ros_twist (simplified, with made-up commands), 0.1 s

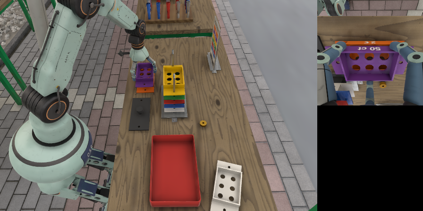R 263 385 62, 0 0 -100, 50 87 0, 111, tips 0 -65 148, 51 25 148, -60 34 146. Base. Camera 406 -568 823, -5 68 -73, 100 1 -5

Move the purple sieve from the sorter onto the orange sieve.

twist: {linear: {x: 0.003, y: 0.006, z: -0.048}, angular: {x: 0.00, y: 0.00, z: 0.00}}
gripper: {position: 0.096}
thumb: {thumb_x: 0.000, thumb_y: 0.000, thumb_z: 0.000}
index: {index_x: 0.000, index_y: 0.000, index_z: 0.000}
middle: {middle_x: 0.000, middle_y: 0.000, middle_z: 0.000}
cmd_vel: {linear: {x: 0.000, y: 0.000}, angular: {z: 0.00}}
